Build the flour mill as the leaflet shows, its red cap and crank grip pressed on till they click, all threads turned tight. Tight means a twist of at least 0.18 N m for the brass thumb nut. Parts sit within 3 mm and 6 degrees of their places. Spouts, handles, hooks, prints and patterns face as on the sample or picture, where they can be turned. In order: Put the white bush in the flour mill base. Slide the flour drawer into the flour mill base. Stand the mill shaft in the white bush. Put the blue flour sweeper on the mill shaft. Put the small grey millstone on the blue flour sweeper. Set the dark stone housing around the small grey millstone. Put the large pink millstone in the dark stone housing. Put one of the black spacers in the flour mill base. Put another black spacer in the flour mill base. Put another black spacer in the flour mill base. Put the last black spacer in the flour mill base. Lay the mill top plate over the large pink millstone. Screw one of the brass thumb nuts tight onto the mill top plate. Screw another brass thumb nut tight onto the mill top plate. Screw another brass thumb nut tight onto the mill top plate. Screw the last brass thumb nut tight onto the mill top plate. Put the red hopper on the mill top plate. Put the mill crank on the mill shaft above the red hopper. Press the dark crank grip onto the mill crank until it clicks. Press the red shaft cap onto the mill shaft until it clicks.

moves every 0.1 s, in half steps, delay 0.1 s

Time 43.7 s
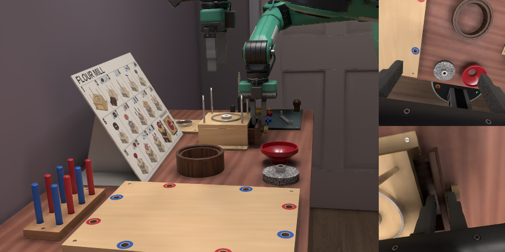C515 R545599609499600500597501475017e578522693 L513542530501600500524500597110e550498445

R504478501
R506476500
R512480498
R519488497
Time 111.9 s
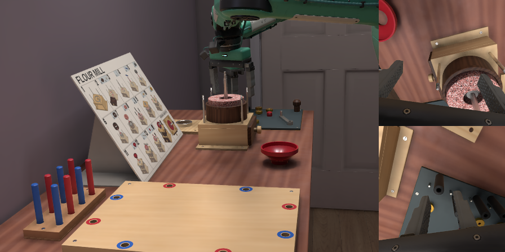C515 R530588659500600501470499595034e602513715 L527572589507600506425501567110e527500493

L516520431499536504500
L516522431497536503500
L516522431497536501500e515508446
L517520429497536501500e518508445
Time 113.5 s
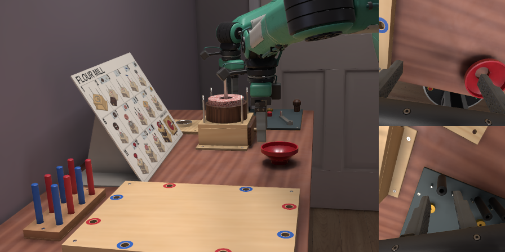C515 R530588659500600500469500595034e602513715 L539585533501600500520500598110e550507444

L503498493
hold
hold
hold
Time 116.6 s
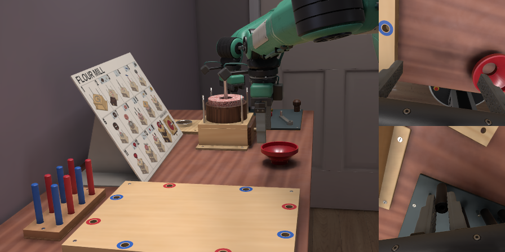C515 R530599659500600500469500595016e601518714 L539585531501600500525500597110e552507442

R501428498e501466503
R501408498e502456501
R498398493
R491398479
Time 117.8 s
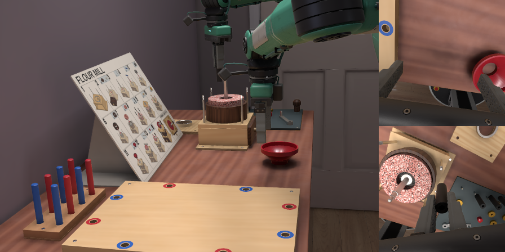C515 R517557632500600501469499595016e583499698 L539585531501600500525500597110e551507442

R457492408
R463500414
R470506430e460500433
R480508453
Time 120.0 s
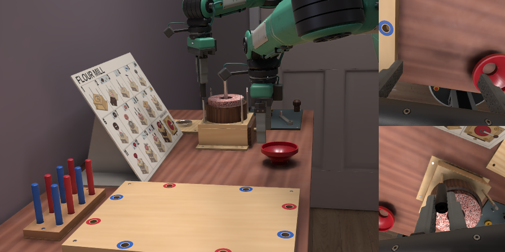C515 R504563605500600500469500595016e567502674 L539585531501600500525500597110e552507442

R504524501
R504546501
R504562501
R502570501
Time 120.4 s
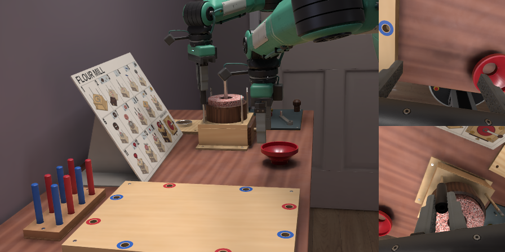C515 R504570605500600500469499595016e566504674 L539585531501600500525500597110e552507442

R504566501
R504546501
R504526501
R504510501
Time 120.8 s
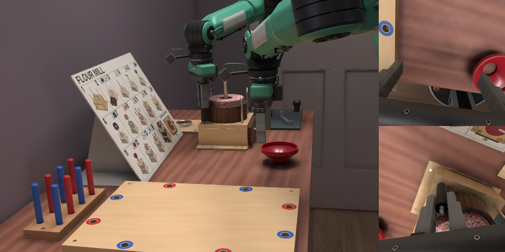C515 R504583605500600500469500595016e566511674 L539585531501600500525500597110e552507442

R504502501
hold
hold
R504500501500500500512
hold
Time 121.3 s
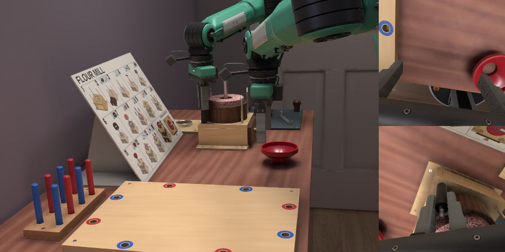C515 R504583605500600500469500595018e566512674 L539585531501600500525500597110e552507442

hold
hold
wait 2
R502486501
R502472501
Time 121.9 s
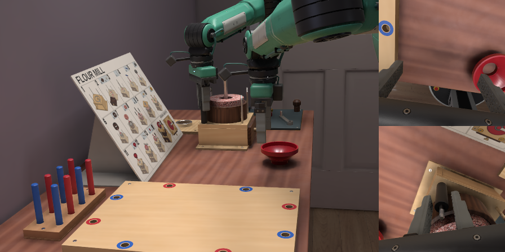C515 R504584605500600500469500595028e566512674 L539585531501600500525500597110e552507442

R504450501
R505434504
R507434509500510500500
R512446520500522500500
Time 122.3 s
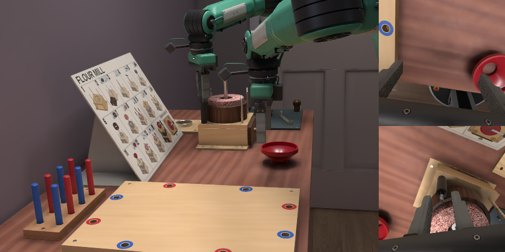C515 R504573605499600500469500595028e566508675 L539585531501600500525500597110e552507442

R520468536500530500500
R531486551500534500500e527484545
R537498564500536500500
R541502570500538500500
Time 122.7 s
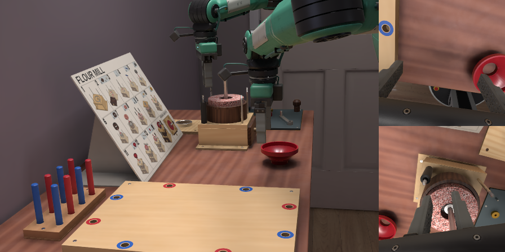C515 R509567614499600501492499600028e570503681 L539585531501600500525500597110e551507442

R544508573500538500500
R545512576500536500500
R546516579501536498500
R548520579501538498500
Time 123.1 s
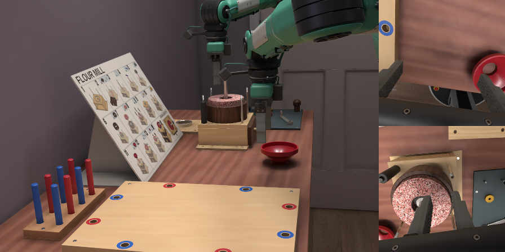C515 R518569629499600501519500598028e580503695 L539585531501600500525500597110e552507442

R548522581500538500500
R546524580500536500500e560508554
R548528579500536500500e562508550
R546530579500536500500e561512546
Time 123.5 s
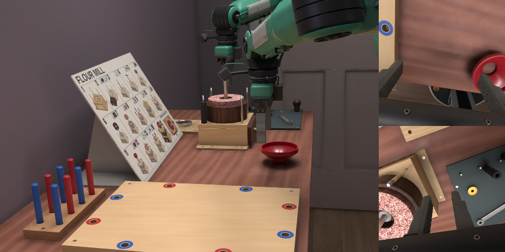C515 R527575646499600501545500589028e593505708 L539585531501600500525500597110e552507442

R545536576500536500500
R544538573500536500500
R539536565500532500500
R533532554500528500500
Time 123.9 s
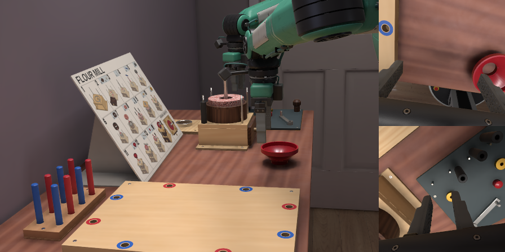C515 R537583662499600500567500574028e607508718 L539585531501600500525500597110e552507442

R522524537500520500500
R513514520500512500500
R508506507
hold
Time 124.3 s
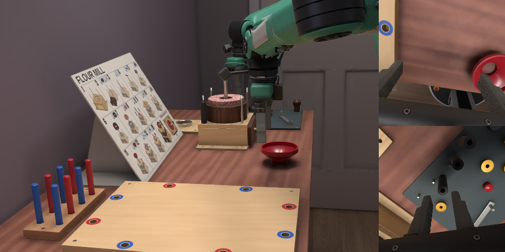C515 R541587669499600500576500565028e615511722 L539585531501600500525500597110e552507442

hold
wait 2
R502508501500500500506
R502522501
R502542501
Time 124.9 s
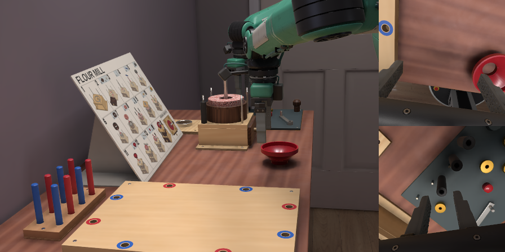C515 R541589670500600500576500565034e615511722 L540585531501600500525500597110e551507442

R500552500
R503546499e487512495
R503528499e488506493
R503512499
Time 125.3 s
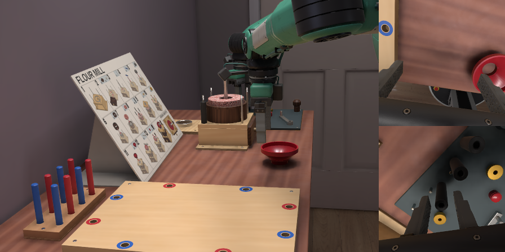C515 R541599670500600500576500565034e614515721 L539585531501600500525500597110e552507442

hold
hold
hold
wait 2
R501498498500500500466
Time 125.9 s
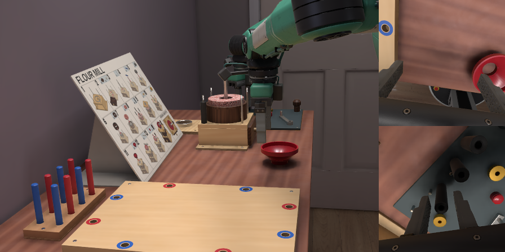C515 R541600670500600500576500565034e613515721 L539585531501600500525500597110e551506442

hold
hold
hold
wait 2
R502488501
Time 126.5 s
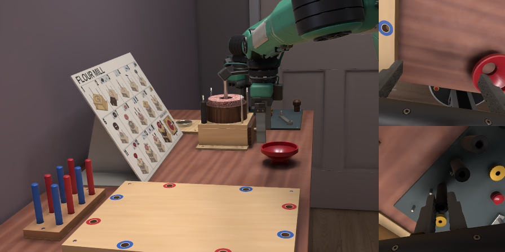C515 R541600669500600500576500565017e613515721 L539585531501600500525500597110e551506442

R502476501
R503456499
R501440496
R494428489
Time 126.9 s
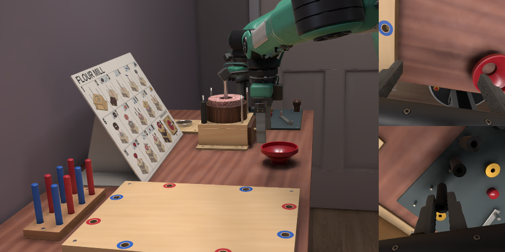C515 R541593669500600500576500565017e614513721 L539585531501600500525500597110e551506442

R485424479
R472424463
R460428450e447466471
R453432440
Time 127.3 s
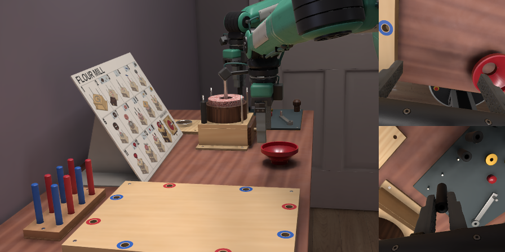C515 R536578664500600500576500565017e611508720 L540585531501600500525500597110e551506442

R450436435
R449440433
R448446434
R447450432
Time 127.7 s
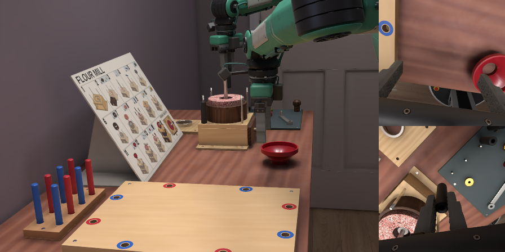C515 R525565650500600500576500565017e598502711 L539585531501600500525500597110e551507442

R447456432
R451466438e442480440
R462478450
R476494467
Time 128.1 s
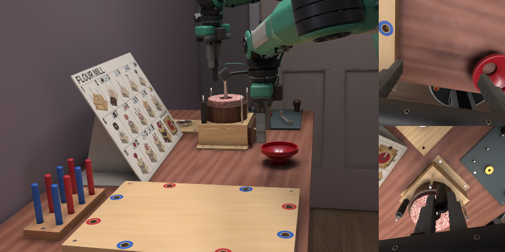C515 R514557636500600500576500565017e585497699 L539585531501600500525500597110e551507442

R488504482
hold
R502502501
hold
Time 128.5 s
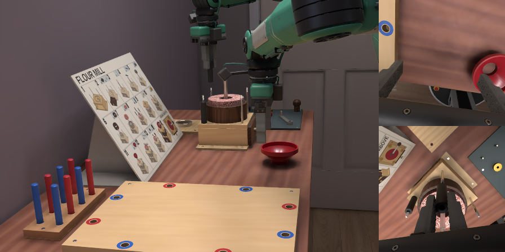C515 R511557633500600500576500565017e581497695 L539585531501600500525500597110e552507442

hold
R501508503
R501516503
R504520501
R504520500
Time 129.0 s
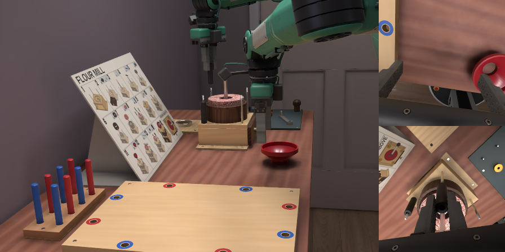C515 R511559633500600500576500565017e581498695 L539585531501600500525500597110e552507442

R502516501
R502510501
R502504501
hold
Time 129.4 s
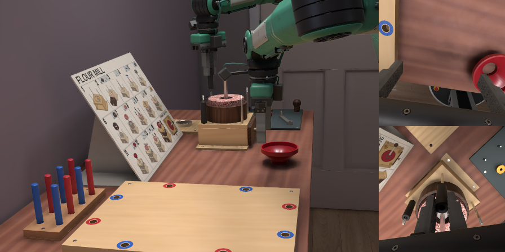C515 R511563633500600500576500565017e581500695 L539585531501600500525500597110e552507442

hold
R504510501
R504524501
R502546501
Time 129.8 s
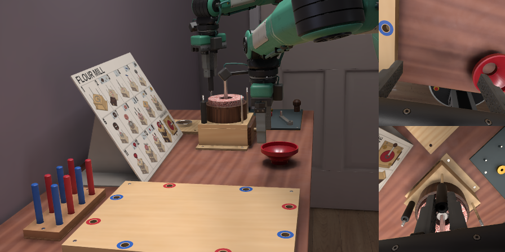C515 R511565633500600500576500565017e581500695 L539585531501600500525500597110e552507442

R503562499
R504570500
R504566501
R502546501
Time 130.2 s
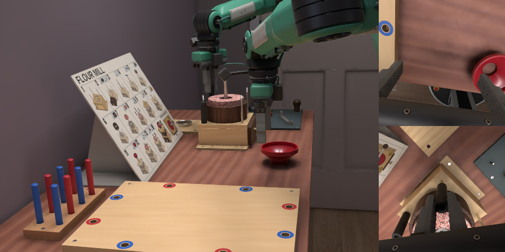C515 R511578633500600500576500565017e580506695 L539585531501600500525500597110e552507442

R502526501
R502510501
R502502501
hold
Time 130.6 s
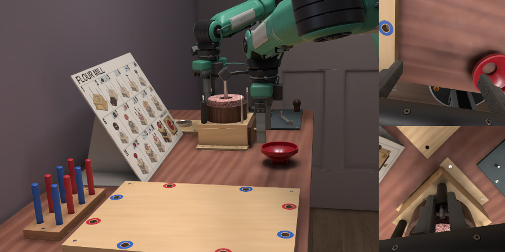C515 R511583633500600500576500565017e579510695 L540585531501600500525500597110e552507442

hold
R502498501
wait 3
R502498501500500500511
hold
hold
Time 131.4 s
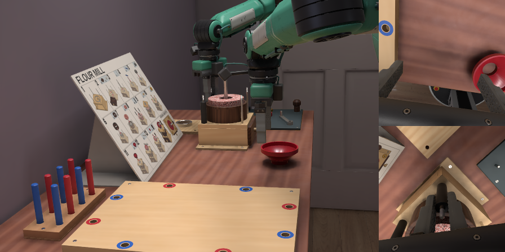C515 R511583633500600500576500565027e579510695 L539585531501600500525500597110e552507442

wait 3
R502490501
R502478501
R502456501
R504442501
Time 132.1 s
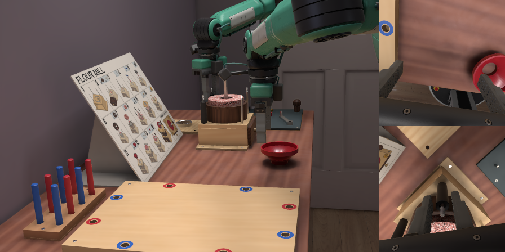C515 R511581633500600500576500565028e579509695 L539585531501600500525500597110e552507442

R506442502
R508452507500502500500
R516472524500504500500
R527488545500506500500
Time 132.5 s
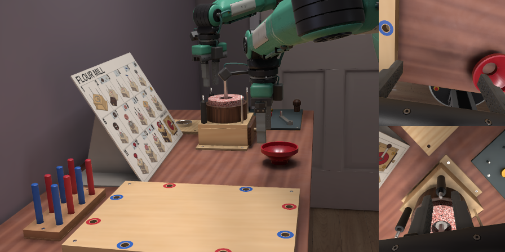C515 R512570634500600500577500564028e581504696 L539585531501600500525500597110e552507442

R540502567500508500500
R550510580500508500500
R554516586500508500500e564504555
R554522586500508500500
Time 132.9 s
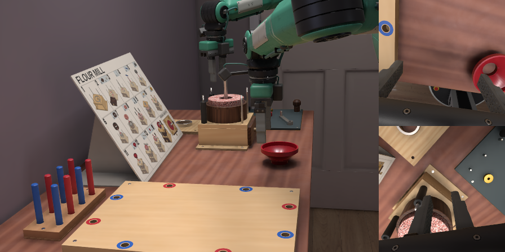C515 R519570646499600500580500560028e591504706 L539585531501600500525500597110e552507442

R552526585500508500500
R553532583500508500500
R551538583501508498500
R548544579501508498500
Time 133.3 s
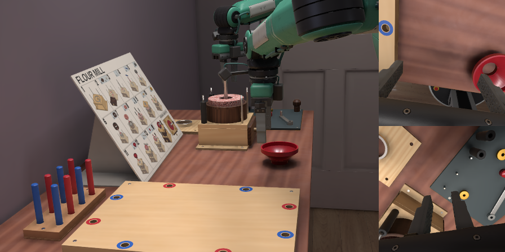C515 R530576664499600500583501556028e606507717 L539585531501600500525500597110e552507442

R541544566500506500500
R533540552500506500500
R523528535e522504509
R515518521e511500504
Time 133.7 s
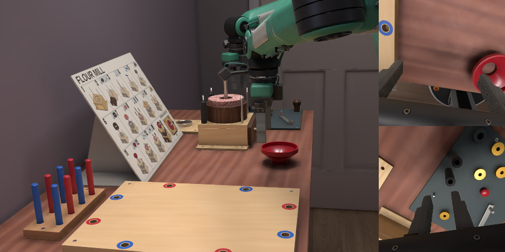C515 R539585679500600500586500551028e619511723 L540585531501600500525500597110e552507442

hold
R504502501
hold
hold
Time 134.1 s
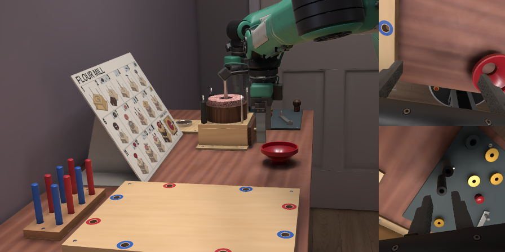C515 R540588682500600500586500551028e621511724 L539585531501600500525500597110e551507442

R503508499502502501506
R503520499
R503538499500500500500
R500550500
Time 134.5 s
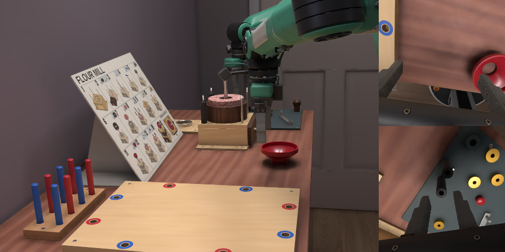C515 R540590682500600501586500550034e620512724 L540585531501600500525500597110e551507442

R502546501
R503528499
R503512499
hold
